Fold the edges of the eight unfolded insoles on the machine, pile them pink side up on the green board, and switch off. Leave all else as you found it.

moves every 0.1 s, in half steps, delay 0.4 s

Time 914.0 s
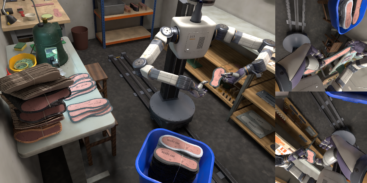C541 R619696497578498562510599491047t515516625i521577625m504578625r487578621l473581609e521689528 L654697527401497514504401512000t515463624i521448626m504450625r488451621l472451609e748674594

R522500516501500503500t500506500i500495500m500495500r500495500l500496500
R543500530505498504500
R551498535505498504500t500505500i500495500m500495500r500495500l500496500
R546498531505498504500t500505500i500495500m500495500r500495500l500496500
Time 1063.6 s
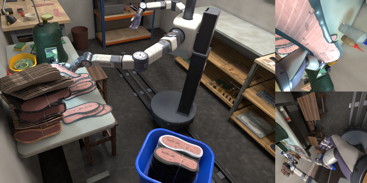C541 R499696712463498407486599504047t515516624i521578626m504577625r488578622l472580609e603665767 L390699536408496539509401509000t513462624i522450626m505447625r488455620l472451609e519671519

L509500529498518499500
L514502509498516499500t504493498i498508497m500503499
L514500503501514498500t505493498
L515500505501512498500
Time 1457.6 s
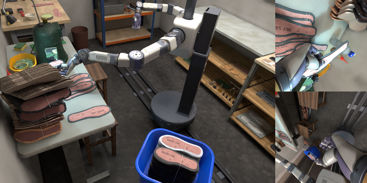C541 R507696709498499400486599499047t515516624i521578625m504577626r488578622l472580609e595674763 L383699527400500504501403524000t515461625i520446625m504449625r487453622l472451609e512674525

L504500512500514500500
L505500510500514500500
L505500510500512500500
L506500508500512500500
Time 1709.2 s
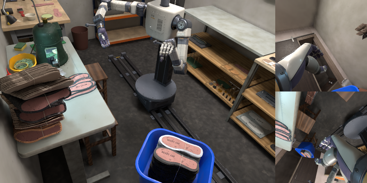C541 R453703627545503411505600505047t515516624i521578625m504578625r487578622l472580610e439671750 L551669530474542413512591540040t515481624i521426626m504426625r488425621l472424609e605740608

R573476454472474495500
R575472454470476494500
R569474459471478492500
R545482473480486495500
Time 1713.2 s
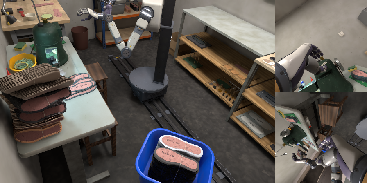C541 R430692766485469406483594471047t515516624i521578625m504578625r487578622l472580610e509683867 L398669668412542477541591510040t515481624i521426626m504426625r488425621l472424609e492740661

L500500500501500498500
hold
hold
hold
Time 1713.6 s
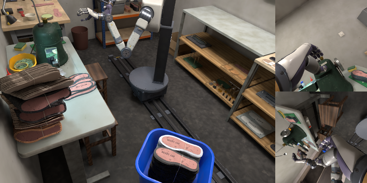C541 R430692766485469406483594472047t515516624i521578625m504578625r487578622l472580610e509683867 L398669667412542478541591510040t515481624i521426626m504426625r488425621l472424609e492740661

hold
hold
R500504500 L500504500
R500512500e500512500 L500512500e500512500
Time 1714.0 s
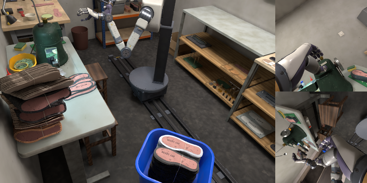C541 R430692766485469406483594472047t515516624i521578625m504578625r487578622l472580610e509683867 L398669667412543478541590510040t515481624i521426626m504426625r488425621l472424609e491740661

R500520500e500520500 L500520500e498520499
R500526500e500528500 L500528500e496528499
R500530500e500532500 L500532500e498532499
R500538500e500540500 L500538500e500540500
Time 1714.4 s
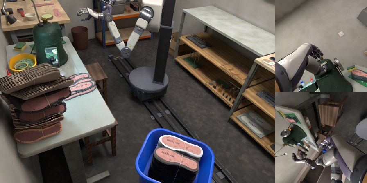C541 R430692766485469406483594472047t515516624i521578625m504578625r487578622l472580610e509683867 L398669668412543478541591510040t515481624i521426626m504426625r488425621l472424609e491740661

R500546500e500544500 L500544500e502544501
R500552500e500548500 L498552499e506548502
R500556500e501550498 L500556500e508550503
R500554500e501552498 L500554500e508550503
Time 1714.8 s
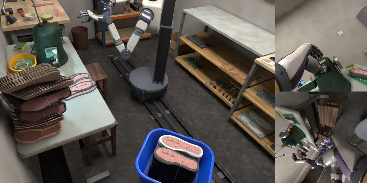C541 R430698766485469406483594472047t515516624i521578625m504578625r487578622l472580610e509690867 L398675668412543478541590510040t515481624i521426626m504426625r488425621l472424609e491747661

R500548500e500546500 L500546500e502546501
R500544500e500544500 L500544500e500544500
R500542500e500544500 L500544500e498544499
R500544500e500546500 L500544500e498544499
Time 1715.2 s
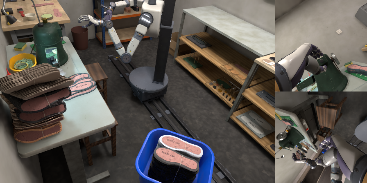C541 R430708766485469406483594472047t515516624i521578625m504578625r487578622l472580610e509700867 L398686668412543478541590510040t515481624i521426626m504426625r488425621l472424609e493757661

R500546500e500546500 L500546500e500546500
R500548500e500546500 L500546500e500546500
R500544500e500544500 L500544500e498544499
R500544500e500544500 L500544500e500544500
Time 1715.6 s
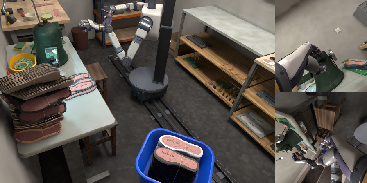C541 R430716766485469406483594472047t515516624i521578625m504578625r487578622l472580610e509707867 L398694668412543478541590510040t515481624i521426626m504426625r488425621l472424609e493764661

R500544500e500544500 L500544500e500544500
R500544500e500544500 L500544500e500544500
R500542500e500544500 L500542500e498544499
R500542500e500544500 L500542500e498544499
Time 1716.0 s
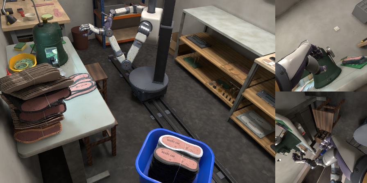C541 R430727766485469406483594472047t515516624i521578625m504578625r487578622l472580610e509718867 L398704668412543478541590510040t515481624i521426626m504426625r488425621l472424609e493775661

R500544500e500544500 L500544500e498544499
R500546500e500544500 L500546500e502546501
R500546500e500544500 L500546500e502546501
R500544500e500544500 L500544500e500544500
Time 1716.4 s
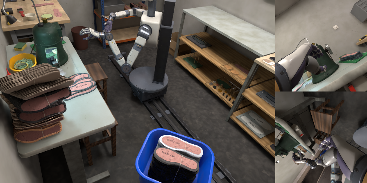C541 R430734766485469406483594472047t515516624i521578625m504578625r487578622l472580610e509725867 L398712668412543478541590510040t515481624i521426626m504426625r488425621l472424609e493782661

R500542500e500544500 L500542500e498542499
R500542500e500544500 L500542500e498542499
R500546500e500544500 L500546500e502544501
R500546500e500544500 L500546500e502544501
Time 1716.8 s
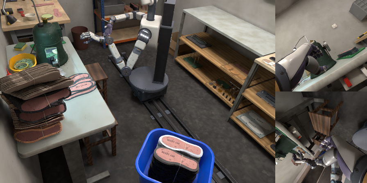C541 R430745766485469406483594472047t515516624i521578625m504578625r487578622l472580610e509736867 L398722668412543478541591510040t515481624i521426626m504426625r488425621l472424609e493793661

R500544500e500544500 L500544500e500544500
R500542500e500544500 L500540500e496542499
R500544500e500544500 L500544500e498544499
R500546500e500546500 L500546500e500546500
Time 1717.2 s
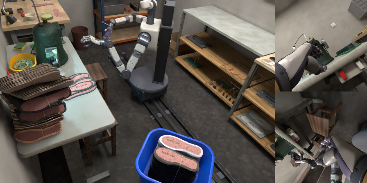C541 R430753766485469406483594472047t515516624i521578625m504578625r487578622l472580610e509745867 L398731668412543478541590510040t515481624i521426626m504426625r488425621l472424609e493802661

R500546500e500546500 L500548500e502546501
R500544500e500544500 L500544500e500544500
R500544500e500544500 L500544500e500544500
R500542500e500544500 L500542500e498544499
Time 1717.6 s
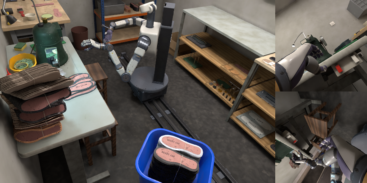C541 R430762766485469406483594472047t515516624i521578625m504578625r487578622l472580610e509754867 L398739668412543478541590510040t515481624i521426626m504426625r488425621l472424609e493811661

R500542500e500544500 L500542500e498544499
R500546500e500544500 L500546500e500546500
R500548500e500546500 L500548500e502546501
R500546500e500546500 L500546500e500546500
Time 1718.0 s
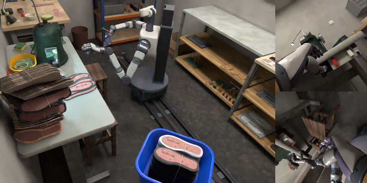C541 R430770766485469406483594472047t515516624i521578625m504578625r487578622l472580610e509761867 L398747668412543478541591510040t515481624i521426626m504426625r488425621l472424609e493817661

R500544500e500544500 L500544500e500544500
R500544500e500544500 L500544500e498544499
R500540500e500542500 L500540500e494542500
R500532500e499538502 L500532500e488538498
